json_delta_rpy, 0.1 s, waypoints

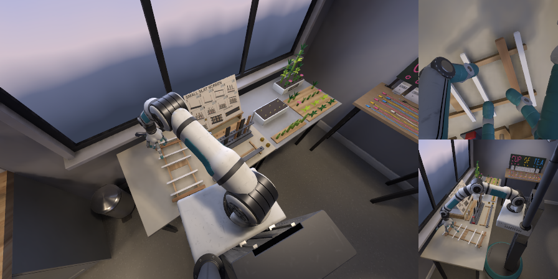R 651 245 120, -1 0 -100, 28 -96 0, 54, tips 0 -35 147, 113 -37 129, 21 29 147, -20 28 147, -110 -36 132. Base. Camera 8 160 1015, 50 -23 -83, -41 -91 0

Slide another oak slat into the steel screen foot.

{"arm": {"position": {"x": 29.7, "y": 49.2, "z": -37.8}, "rotation": {"roll": 0.1, "pitch": -0.7, "yaw": -9.1}, "index": {"index_x": 0.1, "index_y": 0.0, "index_z": -0.1}, "middle": {"middle_x": 0.1, "middle_y": -0.1, "middle_z": 0.1}, "ring": {"ring_x": 0.1, "ring_y": -0.1, "ring_z": 0.0}, "little": {"little_x": -3.2, "little_y": -1.1, "little_z": -3.3}}, "base": {"forward": 0.7, "left": -0.1, "turn_left": 0.0}}
